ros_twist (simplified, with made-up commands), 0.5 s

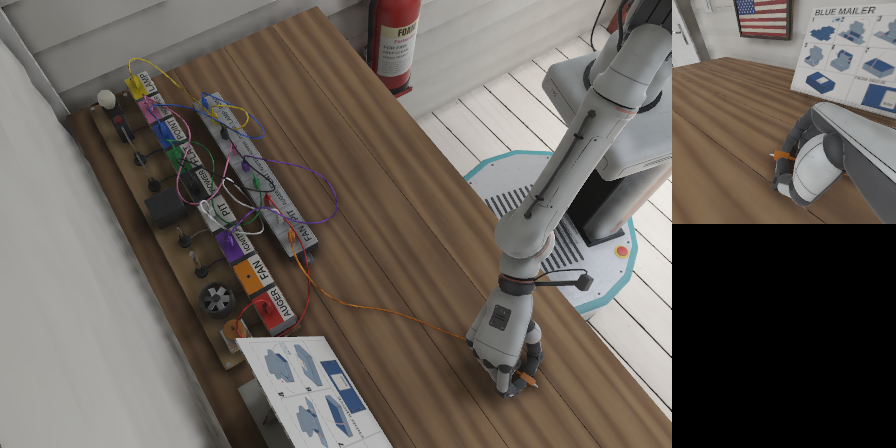R 533 500 10, -25 50 -83, 88 47 2, 1, tips 25 49 154, 26 80 156, 9 62 96, -14 57 86, -30 57 77. Base. Camera 947 606 1119, -15 -44 -89, -94 33 0

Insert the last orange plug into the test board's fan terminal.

twist: {linear: {x: 0.000, y: 0.001, z: 0.018}, angular: {x: 0.00, y: 0.00, z: 0.00}}
gripper: {position: 0.000}
thumb: {thumb_x: 0.000, thumb_y: 0.000, thumb_z: 0.002}
index: {index_x: -0.002, index_y: 0.002, index_z: 0.002}
middle: {middle_x: 0.000, middle_y: 0.001, middle_z: 0.003}
ring: {ring_x: -0.001, ring_y: 0.001, ring_z: 0.003}
little: {little_x: -0.001, little_y: 0.000, little_z: 0.003}
cmd_vel: {linear: {x: 0.000, y: 0.000}, angular: {z: 0.000}}
